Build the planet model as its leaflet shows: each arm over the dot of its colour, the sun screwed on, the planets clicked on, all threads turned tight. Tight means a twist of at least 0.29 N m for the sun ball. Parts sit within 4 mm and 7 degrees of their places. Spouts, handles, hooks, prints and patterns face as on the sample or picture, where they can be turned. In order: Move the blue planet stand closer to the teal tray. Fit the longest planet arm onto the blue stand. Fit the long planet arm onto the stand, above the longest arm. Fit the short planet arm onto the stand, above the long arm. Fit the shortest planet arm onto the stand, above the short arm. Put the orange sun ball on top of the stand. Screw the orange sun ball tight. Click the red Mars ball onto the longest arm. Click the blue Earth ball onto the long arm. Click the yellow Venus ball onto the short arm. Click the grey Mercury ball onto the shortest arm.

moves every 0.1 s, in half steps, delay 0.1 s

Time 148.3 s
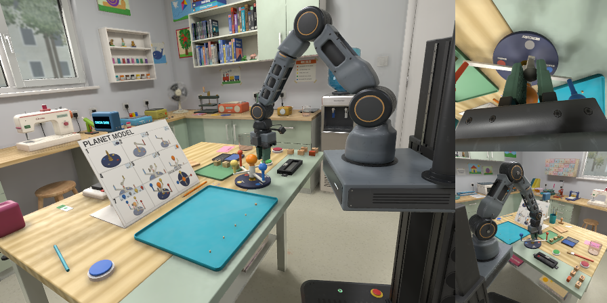C516 R532584506500600499565500424018e571465476

R500510500
R500514500
R500518500
R500520500
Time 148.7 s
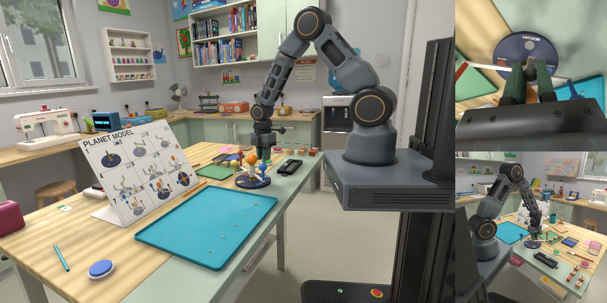C516 R532584506500600499565500424018e571465477

R500522500
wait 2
R500512500
R500502500500500500513
R500500500
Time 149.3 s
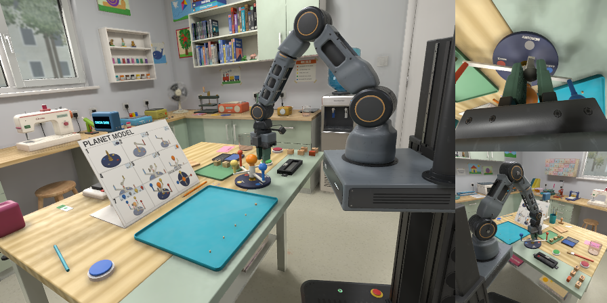C516 R532584506500600499565500424018e571465476

hold
hold
hold
hold
